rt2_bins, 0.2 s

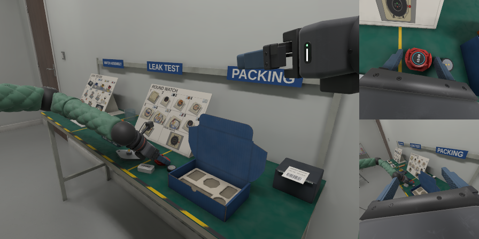R 581 -453 436, 58 81 -10, 81 -56 15, 110. L 761 15 19, 71 -17 -68, -23 -97 0, 80. Base. Camera 255 -556 438, 69 65 -31, 69 -73 1

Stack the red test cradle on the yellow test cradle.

0 128 128 128 128 128 128 0 128 128 128 128 128 128 130 128 128 128
